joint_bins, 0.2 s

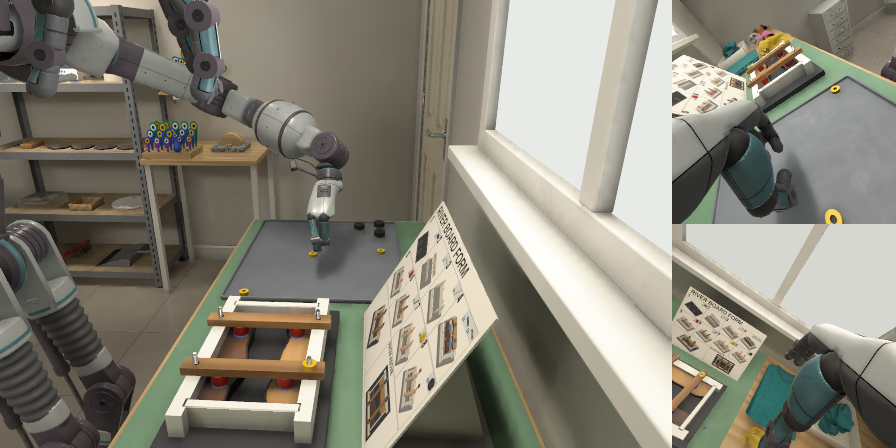R joints 74 94 -43 125 -96 75 -146, 498 -461 532, 0 0 -100, 100 0 0, 119, tips 21 -14 152, 30 130 154, 6 130 155. L joints 61 54 -73 91 103 -57 -68, 598 235 67, 0 -1 -100, 0 100 -1, 16, tips 24 -33 134, 26 -84 135, 9 -54 93. Torso joints 560. Base. Camera 699 -873 561, -5 93 -36, 100 5 -1

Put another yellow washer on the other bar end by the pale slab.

128 128 128 128 128 128 128 255 128 128 128 128 128 128 128 128 128 124 135 131 121 136 125 111 35 128 128 128 128 128 128 128 128 128 128 128 128 128
